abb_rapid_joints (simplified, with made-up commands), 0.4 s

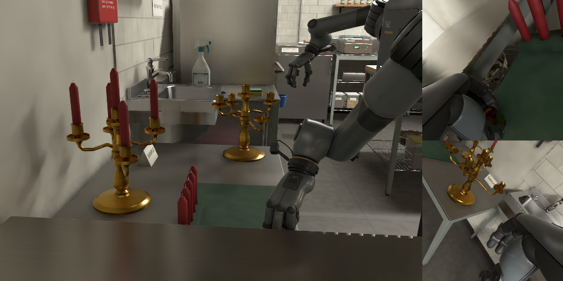R joints 97 142 -119 95 135 -59 -72, 266 -649 1025, 0 -1 -100, 91 42 -1, 38, tips 17 19 123, 26 74 125, 6 74 124, -13 40 66. L joints 61 73 -111 128 27 -83 153, 420 287 844, 1 0 -100, -50 -87 0, 20, tips 17 -28 123, 25 -65 124, 6 -65 124, -13 -40 60. Torso joints 726. Base. Camera 510 1035 1280, 8 -95 -30, -100 -8 1
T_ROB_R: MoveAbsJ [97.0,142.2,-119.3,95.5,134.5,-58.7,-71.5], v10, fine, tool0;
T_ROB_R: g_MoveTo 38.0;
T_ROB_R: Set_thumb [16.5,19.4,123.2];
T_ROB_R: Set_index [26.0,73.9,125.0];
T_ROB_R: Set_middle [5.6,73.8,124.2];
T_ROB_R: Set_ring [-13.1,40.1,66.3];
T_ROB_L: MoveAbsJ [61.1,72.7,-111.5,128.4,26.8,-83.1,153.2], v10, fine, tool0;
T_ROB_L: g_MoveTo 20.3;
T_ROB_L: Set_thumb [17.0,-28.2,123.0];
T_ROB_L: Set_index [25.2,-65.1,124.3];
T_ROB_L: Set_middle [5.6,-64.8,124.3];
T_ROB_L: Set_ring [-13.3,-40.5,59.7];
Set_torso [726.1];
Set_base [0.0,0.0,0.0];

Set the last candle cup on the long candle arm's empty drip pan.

T_ROB_R: MoveAbsJ [97.0,142.3,-119.3,95.4,134.5,-58.7,-71.6], v10, fine, tool0;
T_ROB_R: g_MoveTo 38.1;
T_ROB_R: Set_thumb [16.1,19.3,123.1];
T_ROB_R: Set_middle [5.6,73.8,124.1];
T_ROB_R: Set_ring [-13.3,40.8,66.4];
T_ROB_L: MoveAbsJ [62.7,74.5,-111.2,131.0,27.8,-83.9,152.0], v40, fine, tool0;
T_ROB_L: g_MoveTo 5.7;
T_ROB_L: Set_thumb [18.1,-41.2,119.9];
T_ROB_L: Set_index [24.3,-58.1,122.5];
T_ROB_L: Set_middle [5.6,-58.7,122.2];
T_ROB_L: Set_ring [-13.3,-41.5,57.2];
